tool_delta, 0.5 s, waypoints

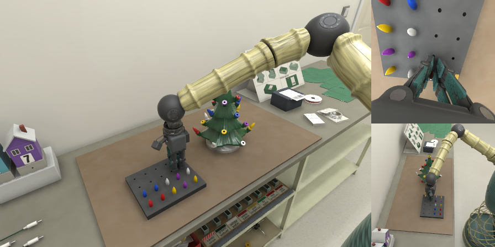R -61 558 595, 0 100 0, -40 0 92, 11. Base. Camera 1466, -3 54 84, 100 5 0

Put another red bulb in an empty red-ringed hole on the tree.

R498502475502500500489 B500500500
